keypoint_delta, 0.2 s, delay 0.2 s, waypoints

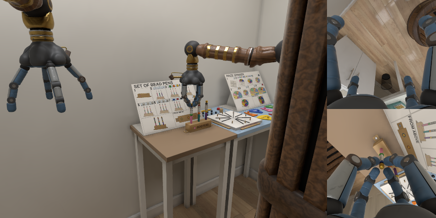R 148 261 988, 0 100 1, 74 -1 67, 20, tips 0 -20 179, 20 0 179, 0 20 179, -20 0 179. L -359 135 587, 0 100 0, 79 0 62, 195, tips 0 110 179, 110 0 179, 0 -110 179, -110 0 179. Base. Camera 1225, -1 28 96, 100 2 0

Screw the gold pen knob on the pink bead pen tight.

R500500502530499489469500506t500500500i500500500m500500500r500500500 L500500501501501497500500499 B500500500
